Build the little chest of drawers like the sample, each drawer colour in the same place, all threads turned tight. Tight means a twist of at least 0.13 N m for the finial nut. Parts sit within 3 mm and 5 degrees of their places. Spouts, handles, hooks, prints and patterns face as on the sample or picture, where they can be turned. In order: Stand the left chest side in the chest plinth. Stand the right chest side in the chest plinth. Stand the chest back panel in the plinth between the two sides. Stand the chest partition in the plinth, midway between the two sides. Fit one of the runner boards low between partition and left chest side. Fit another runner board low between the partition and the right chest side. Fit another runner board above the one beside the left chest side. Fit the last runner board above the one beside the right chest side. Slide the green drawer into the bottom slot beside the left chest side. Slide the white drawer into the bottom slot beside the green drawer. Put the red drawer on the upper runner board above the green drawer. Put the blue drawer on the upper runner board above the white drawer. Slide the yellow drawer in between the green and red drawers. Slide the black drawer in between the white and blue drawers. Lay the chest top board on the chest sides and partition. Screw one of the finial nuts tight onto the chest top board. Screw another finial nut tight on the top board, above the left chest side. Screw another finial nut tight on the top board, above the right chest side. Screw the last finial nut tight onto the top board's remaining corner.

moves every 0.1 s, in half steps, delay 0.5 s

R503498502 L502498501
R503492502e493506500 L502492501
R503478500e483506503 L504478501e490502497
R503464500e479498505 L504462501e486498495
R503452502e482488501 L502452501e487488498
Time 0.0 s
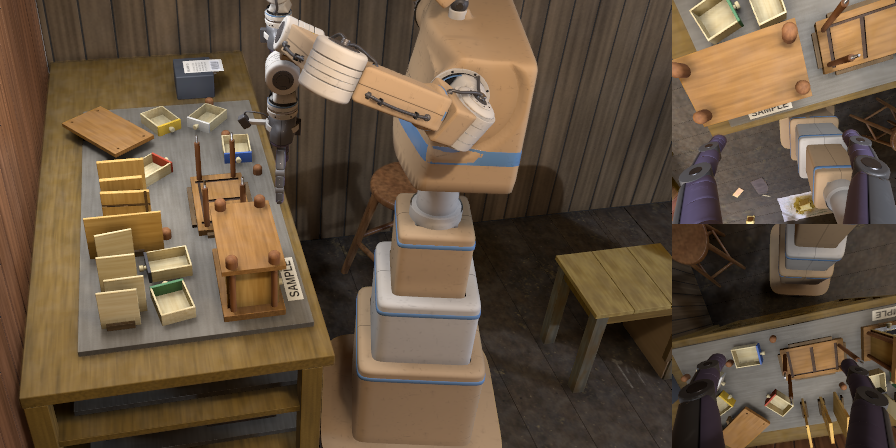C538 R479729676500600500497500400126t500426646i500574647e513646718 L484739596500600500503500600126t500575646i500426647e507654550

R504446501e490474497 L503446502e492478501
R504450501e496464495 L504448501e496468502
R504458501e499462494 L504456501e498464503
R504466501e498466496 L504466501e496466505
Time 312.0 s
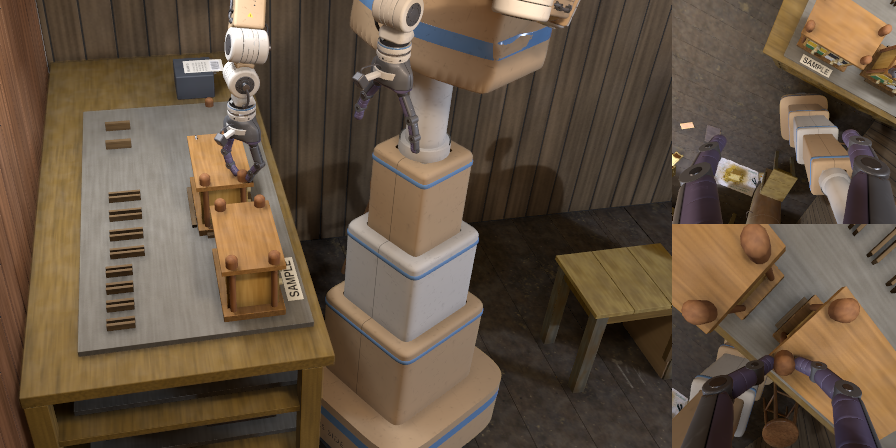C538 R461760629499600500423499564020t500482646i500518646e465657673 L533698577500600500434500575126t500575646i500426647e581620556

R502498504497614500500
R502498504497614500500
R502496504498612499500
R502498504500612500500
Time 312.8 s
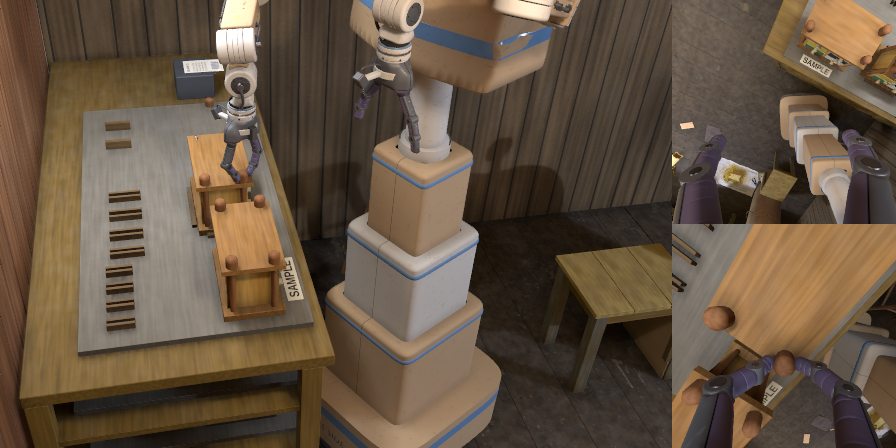C538 R461760629499600499575501566020t500482646i500518646e465667677 L533698577500600500434500575126t500575646i500426647e581620556

R502496501500614500500e509500492
R502498501498612499500e505496494
R500496503497612500500e501496496
R502496504497616500500
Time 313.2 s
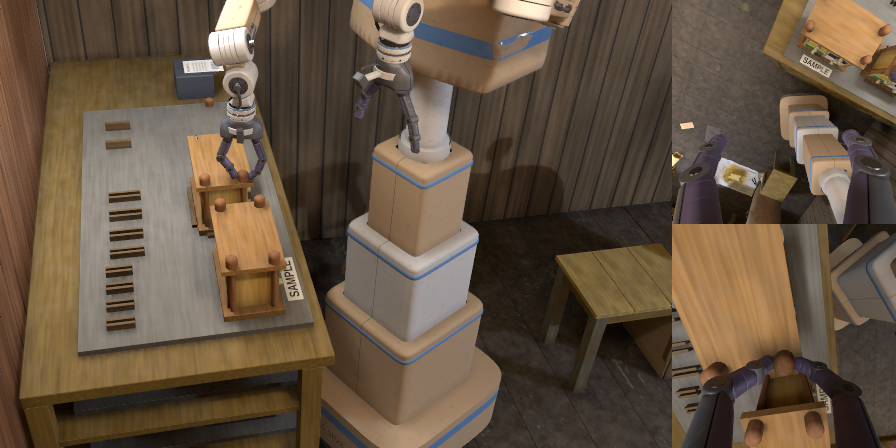C538 R461760629499600500599501487020t500482646i500518646e466671678 L533698577500600500434500575126t500575646i500426647e581620556

R502498504498614499500e504502498
R503498502498612499500
R502496501499612502500e506498492
R502496504499612502500e502494494
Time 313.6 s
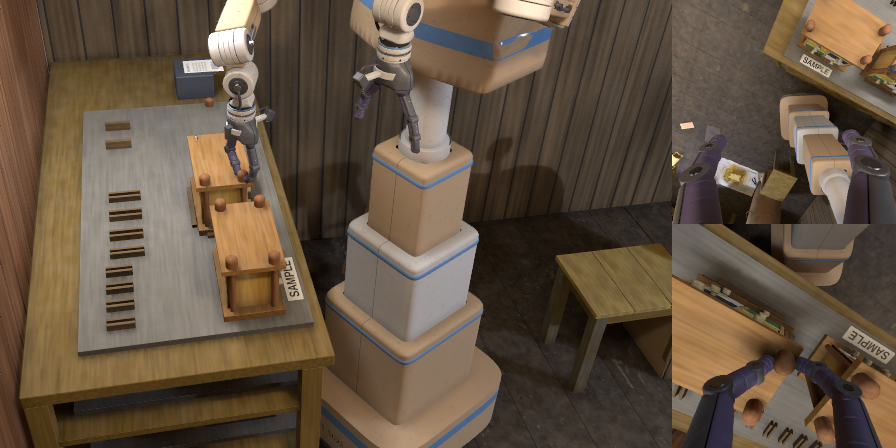C538 R461760629499600500555501417020t500482646i500518646e466671678 L533698577500600500434500575126t500575646i500426647e581620556

R500496503497616500500
R500498503498616499500
R502498504498614499500
R502498504497604500500
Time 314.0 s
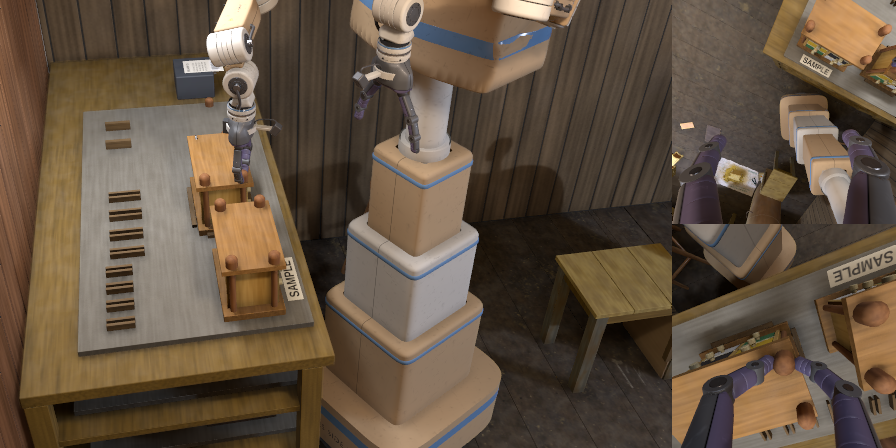C538 R461761629499600500473500404020t500482646i500518646e466672678 L533698577500600500434500575126t500575646i500426647e581620556

R502496504499568502500
R502496504500524500500
Ri500495499
Rt500504499i500496499
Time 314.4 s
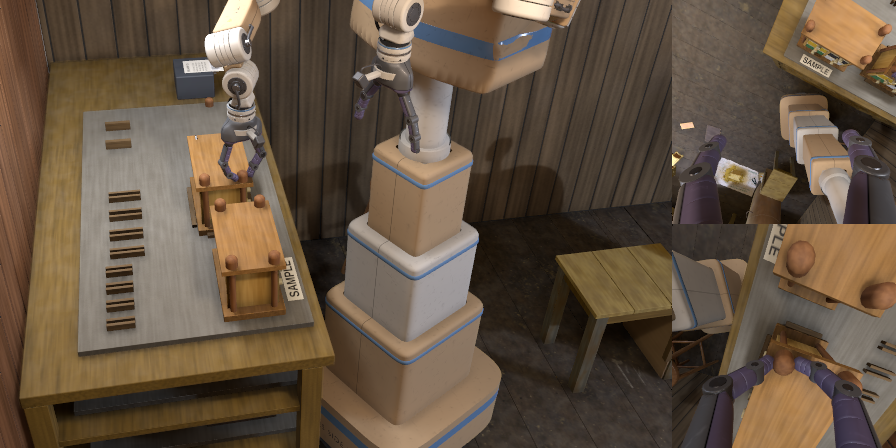C538 R461761629499600500410499457020t500482646i500518646e467673678 L533698577500600500434500575126t500575646i500426647e581620556

Rt500503499i500497499
R502496504500498500500t500501500i500499500
R502498504500494500500t500499500i500501500
R502498504500482500500t500497500i500503500
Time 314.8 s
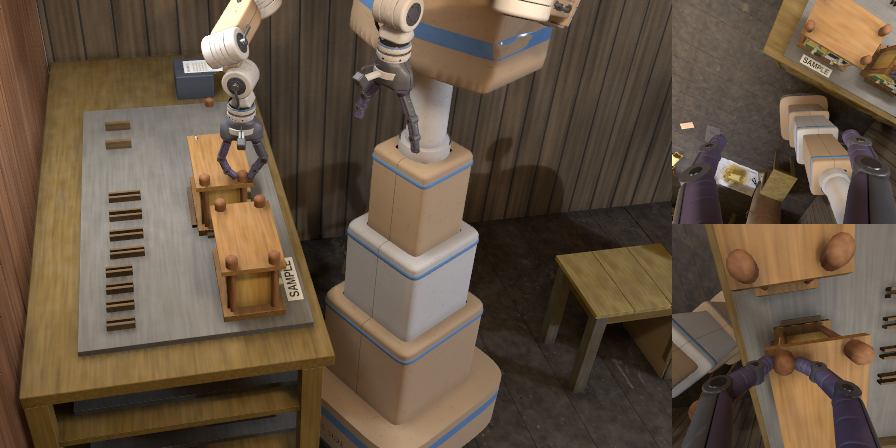C538 R461761629499600500400499497020t500482646i500518646e467676679 L533698577500600500434500575126t500575646i500426647e581620556

R502496504500464500500t500496500i500504500
R502496504500434500500
R502496504502408501500i500501500
R503496502502394501500e497470490
R503496502500392500500i500500499
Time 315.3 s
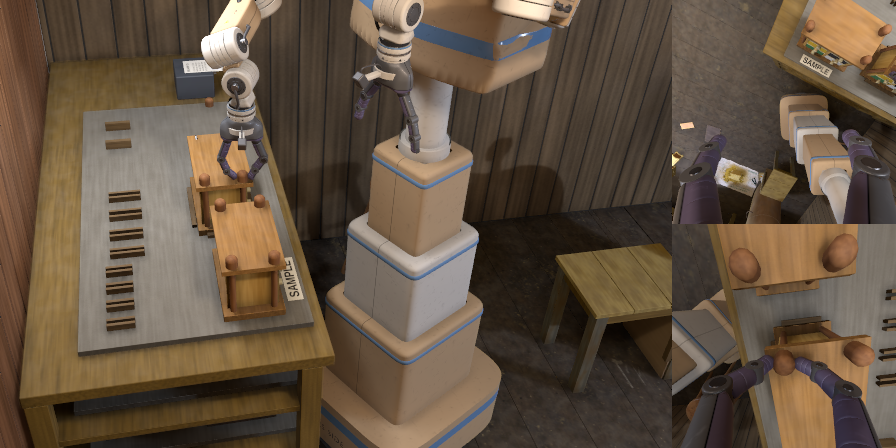C538 R461761629499600500400499493022t500481647i500519647e467676679 L533698577500600500434500575126t500575646i500426647e581620556

R501496506500392500500i500501500
R502496504501394498500i500501500
R502496504503394500500e504478488
R500496503502394501500
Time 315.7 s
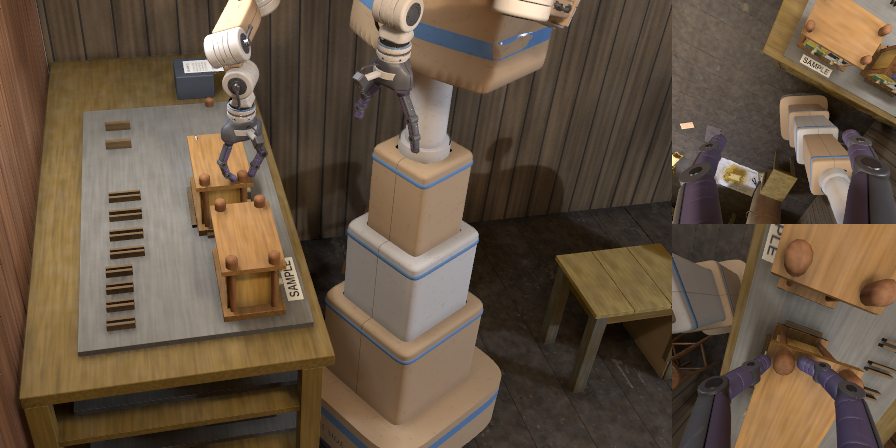C538 R461761629499600500418499442028t500477647i500522647e467674678 L533698577500600500434500575126t500575646i500426647e581620556

R502498504502390501500
R505498504500392500500
R502496504500392500500
R502496504503392500500
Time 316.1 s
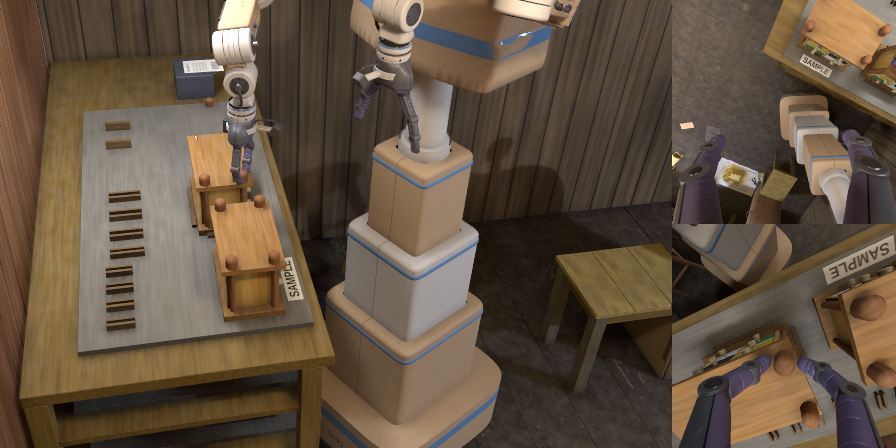C538 R461760629499600500485500401029t500477647i500523646e465669677 L533698577500600500434500575126t500575646i500426647e581620556

R503496502503394500500
R503496502500394500500
R500496503500394500500
R499496504502392501500
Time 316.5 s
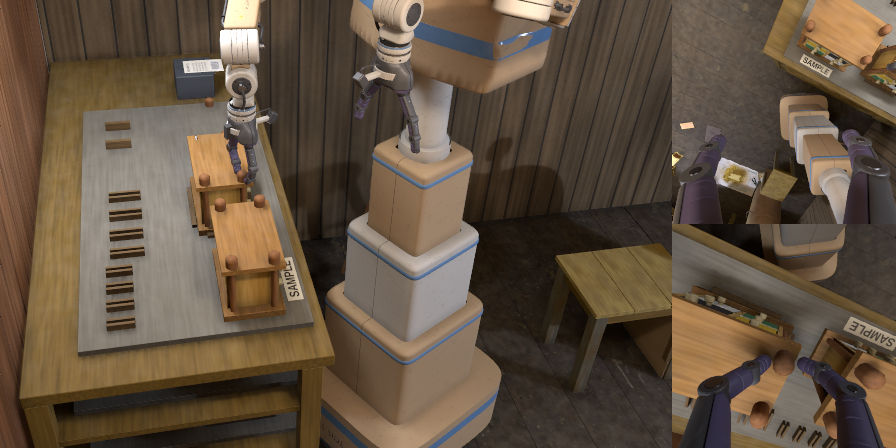C538 R461760629499600500563500422029t500477647i500523646e465665676 L533698577500600500434500575126t500575646i500426647e581620556

R502496504502392501500
R502496504500392500500
R502498504500392500500e502498497
R500496503500402500500
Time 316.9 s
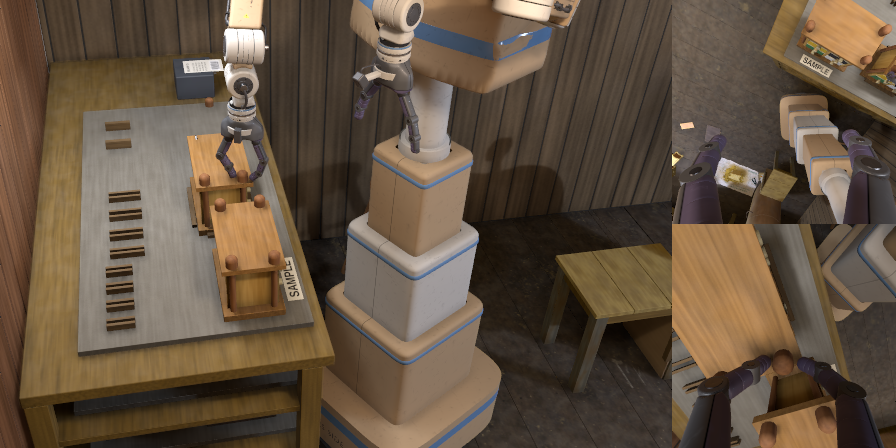C538 R461760629499600500600501491029t500477647i500523646e465661675 L533698577500600500434500575126t500575646i500426647e581620556

R501498506502440501500e505506494
hold
R502498504500496500500
hold
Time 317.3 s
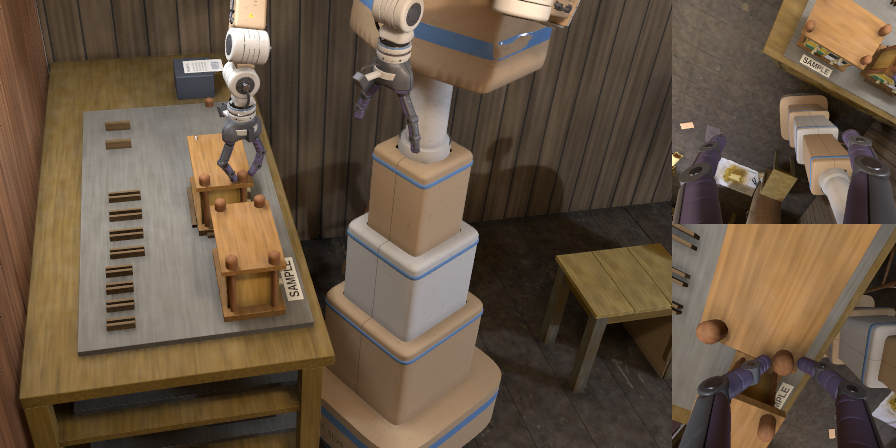C538 R461760629499600500575501567029t500477647i500523646e466656673 L533698577500600500434500575126t500575646i500426647e581620556

hold
R503496502500502500500t500506499i500495500
R503496502500504500500
R502498501500506500500t500506499
